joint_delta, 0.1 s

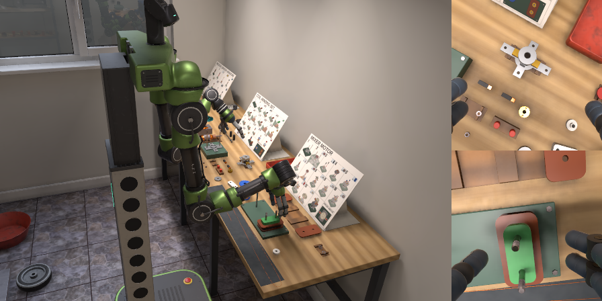R joints 5 0 114 41 -105 98, 476 -172 111, 13 -3 -99, -2 -100 2, 70, tips 0 -44 145, 12 43 147, -12 43 147. L joints 31 1 131 47 -105 98, 475 367 226, 41 12 -90, 41 -91 6, 108, tips 0 63 145, 12 -62 147, -12 -62 147. Torso joints 639. Base. Camera -198 -1322 1074, 31 83 -47, 94 -34 3

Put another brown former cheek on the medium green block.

R538592364513492450501i500500500m500501500 Lt500500500i500500500m500500500
